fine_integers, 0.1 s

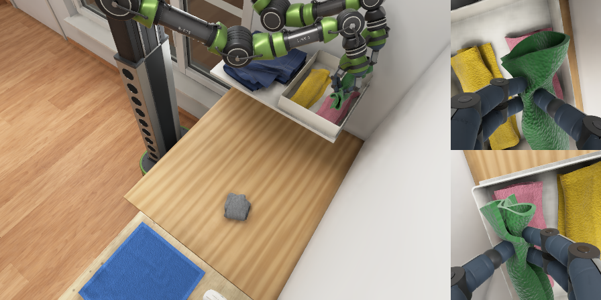R 741 75 501, 0 -1 -100, -97 25 -1, 6, tips 0 -18 145, 12 5 147, -12 5 146. L 762 240 504, 0 0 -100, 89 -46 0, 6, tips 0 16 146, 12 -7 147, -12 -7 147. Base. Camera 702 -770 1241, -22 47 -85, 87 49 5
74053,7541,50149,19262,-24795,124,639,0,-1831,14473,1151,497,14667,-1152,539,14622,76156,24005,50401,-26837,-16281,-6,603,0,1595,14552,1151,-696,14653,-1152,-739,14714,0,0,0

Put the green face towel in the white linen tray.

74974,7641,48643,19212,-24895,174,0,0,-906,14161,1152,-282,14336,-1151,-142,14328,77078,23982,48879,-26915,-16210,-106,0,0,447,14122,1151,47,14315,-1151,213,14330,1,9,4
